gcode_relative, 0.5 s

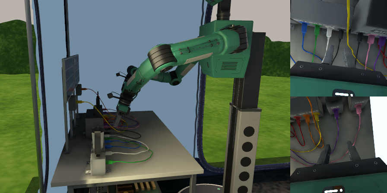R 656 -311 158, 37 6 -93, 18 -98 1, 45. L 657 132 96, 37 6 -93, 17 -99 1, 26. Base. Camera 519 1385 509, -2 -98 -20, -100 2 2

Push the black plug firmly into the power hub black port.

T2 G91 G1 X3.3 Y-0.3 Z-10.2 A0.0 B0.0 C0.0 S21.8
